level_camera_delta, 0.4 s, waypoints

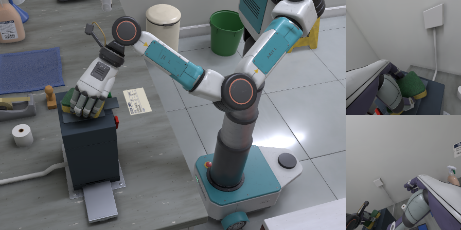R -134 549 1079, -13 43 -89, -99 -4 12, 93, tips 15 -10 122, 21 103 119, 4 105 123, -13 105 119, -28 101 98. L -197 734 732, -35 94 1, 32 11 94, 47, tips 17 -13 123, 21 -75 123, 4 -75 123, -13 -70 120, -28 -71 108. Camera 1004, 4 72 69, 100 -5 0

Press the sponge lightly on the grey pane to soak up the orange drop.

R500500500 L500483500500500500486t498496499i500503499m500501500r500503499l500501500
